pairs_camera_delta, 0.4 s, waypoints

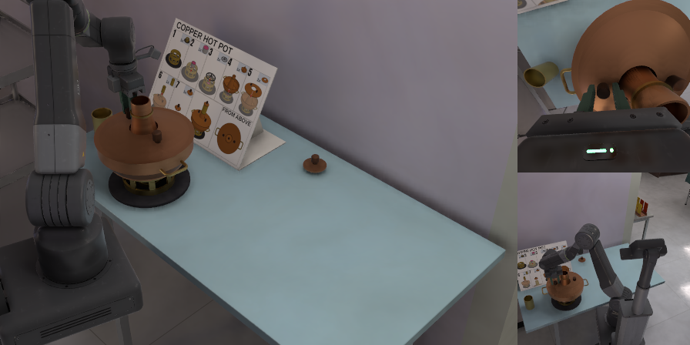R -334 -158 1945, 2 81 58, 61 45 -65, 32. Base. Camera 1262, 0 -79 -61

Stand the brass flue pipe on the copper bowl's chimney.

position x=-2 y=-39 z=-27 rotation rx=+0.0 ry=+0.4 rz=+0.3 | base forward=+0 left=+0 turn_left=+0.0
